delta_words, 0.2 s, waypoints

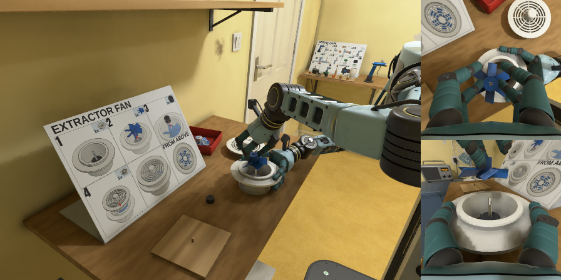R 164 477 734, -80 11 -58, -59 -1 81, 112, tips 20 -68 130, 19 71 129, -19 70 130, -19 -70 129. L 126 384 708, -23 86 45, 88 -1 47, 29, tips 19 23 131, 19 -23 131, -19 -19 132, -19 19 132. Base. Camera 520, 1 45 89, 100 -2 0

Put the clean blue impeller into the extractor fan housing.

R down 5 tipaway 0t498500500m500501500r500500500 L right 19 down 14 away 26 tipaway 2 cw 8 tipleft 1 open 1i500500500m500518493r500483494 B500500500
